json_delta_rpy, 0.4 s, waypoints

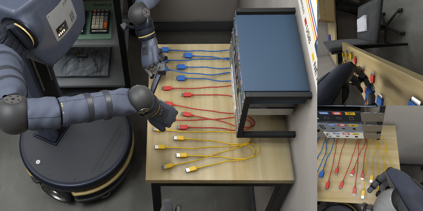R 517 -133 176, -49 38 -78, 87 13 -48, 13, tips 15 27 125, 15 66 125, 6 44 74, -10 40 66, -21 39 59. L 425 101 48, 60 25 -76, -8 96 26, 7, tips 18 -31 107, 18 -62 108, 6 -44 65, -9 -40 58, -21 -40 52. Camera 886 -827 1394, -26 49 -84, 90 43 -3

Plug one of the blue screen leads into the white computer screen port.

{"right": {"position": {"x": -0.1, "y": 0.2, "z": -0.2}, "thumb": {"thumb_x": -0.6, "thumb_y": 0.0, "thumb_z": -0.3}, "index": {"index_x": -0.2, "index_y": 0.5, "index_z": 0.1}, "middle": {"middle_x": -0.1, "middle_y": -0.1, "middle_z": 0.0}, "ring": {"ring_x": -0.1, "ring_y": 0.1, "ring_z": 0.0}, "little": {"little_x": -0.1, "little_y": 0.0, "little_z": 0.3}}, "left": {"position": {"x": 11.8, "y": -8.0, "z": 12.8}, "rotation": {"roll": 10.2, "pitch": -1.5, "yaw": -13.3}, "grip": 0.00, "thumb": {"thumb_x": 0.7, "thumb_y": -12.5, "thumb_z": -6.7}, "index": {"index_x": 2.3, "index_y": 13.0, "index_z": -6.7}, "middle": {"middle_x": 0.0, "middle_y": -1.0, "middle_z": -2.0}, "ring": {"ring_x": -1.0, "ring_y": -1.0, "ring_z": -1.0}, "little": {"little_x": 0.3, "little_y": -0.2, "little_z": -0.3}}}
